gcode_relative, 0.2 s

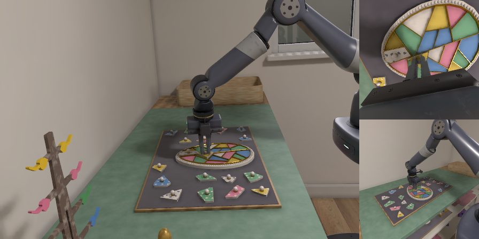R 615 25 47, 2 -14 -99, -99 -10 0, 11. Base. Camera 582 1128 484, 10 -95 -28, -99 -8 -8

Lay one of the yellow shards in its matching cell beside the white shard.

G91 G1 X0.5 Y0.1 Z-3.2 A0.0 B0.0 C0.0 S0.0
